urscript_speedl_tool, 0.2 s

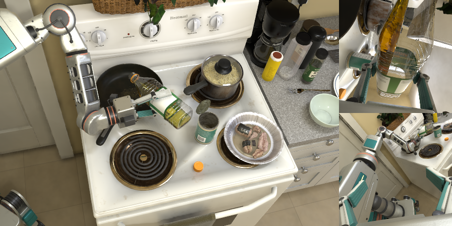R -434 831 185, 21 39 90, 88 32 -34, 144. L 69 1098 767, 94 -3 34, -5 -100 4, 75. Camera 2185, 6 84 55, 100 -7 0

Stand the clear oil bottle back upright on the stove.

speedl(in_tool([0.000, 0.000, 0.000, 0.00, 0.00, 0.00]), a=5) # right
rq_move(0) # right
speedl(in_tool([-0.004, -0.023, 0.002, 0.07, 0.00, 0.11]), a=5) # left
rq_move(128) # left
